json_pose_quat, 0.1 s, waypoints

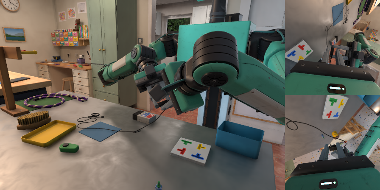R 591 30 157, 44 68 -58, -60 71 37, 27. L 614 50 166, -39 -69 -61, -21 -58 79, 20. Camera 1002 281 318, -75 -59 -28, -62 78 1
{"right": {"position": [0.591, 0.030, 0.157], "rotation": [0.340, -0.230, 0.859, 0.307], "gripper": 0.027}, "left": {"position": [0.614, 0.050, 0.166], "rotation": [0.420, 0.879, -0.182, -0.134], "gripper": 0.020}}

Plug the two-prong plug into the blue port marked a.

{"right": {"position": [0.592, 0.029, 0.157], "gripper": 0.019}, "left": {"position": [0.612, 0.046, 0.165], "rotation": [0.420, 0.879, -0.182, -0.133]}}
